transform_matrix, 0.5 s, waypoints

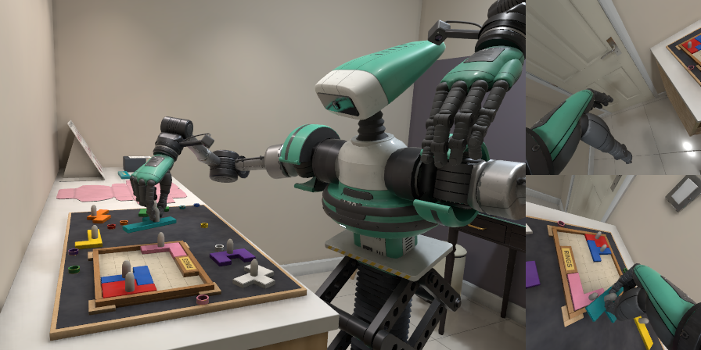R 530 -263 106, 0 0 -100, 88 47 -1, 3, tips 15 33 124, 16 59 126, 7 45 64, -10 41 57, -22 41 52. L 402 348 308, 0 0 -100, -100 0 0, 96, tips 15 12 123, 21 -106 124, 4 -106 125, -13 -107 122, -28 -104 102. Base. Camera 902 573 348, -63 -76 -16, -77 63 4
right matrix: -0.469 0.883 -0.004 0.530 0.883 0.469 -0.005 -0.263 -0.002 -0.006 -1.000 0.106; gripper: 0.003; thumb: 0.015 0.033 0.124; index: 0.016 0.059 0.126; middle: 0.007 0.045 0.064; ring: -0.010 0.041 0.057; little: -0.022 0.041 0.052
left matrix: 0.001 -1.000 0.001 0.402 -1.000 -0.001 -0.002 0.348 0.002 -0.001 -1.000 0.308; gripper: 0.096; thumb: 0.015 0.012 0.123; index: 0.021 -0.106 0.124; middle: 0.004 -0.106 0.125; ring: -0.013 -0.107 0.122; little: -0.028 -0.104 0.102
base: 0.000 0.000 0.000

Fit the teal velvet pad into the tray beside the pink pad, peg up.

right matrix: -0.950 0.311 -0.004 0.537 0.311 0.950 -0.002 -0.216 0.003 -0.003 -1.000 0.105; gripper: 0.000; thumb: 0.016 0.045 0.120; index: 0.018 0.047 0.122; middle: 0.007 0.045 0.063; ring: -0.010 0.043 0.056; little: -0.021 0.041 0.051
